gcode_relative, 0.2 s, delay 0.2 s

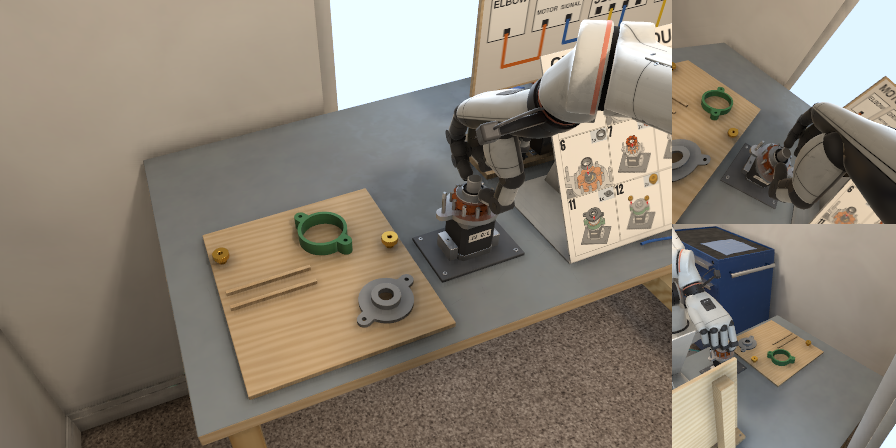R 556 -157 113, 6 2 -100, 98 -20 6, 17, tips 24 39 155, 24 94 157, 8 61 104, -14 57 90, -31 56 79. Camera 107 315 635, 65 -35 -67, -53 -85 -7

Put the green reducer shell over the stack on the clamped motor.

G91 G1 X-0.4 Y0.1 Z4.4 A0.0 B0.0 C-1.0 S17.9
M100 (thumb) -0.1 -1.1 0.0
M100 (index) 0.1 1.1 0.0
M100 (little) -0.5 0.0 1.4
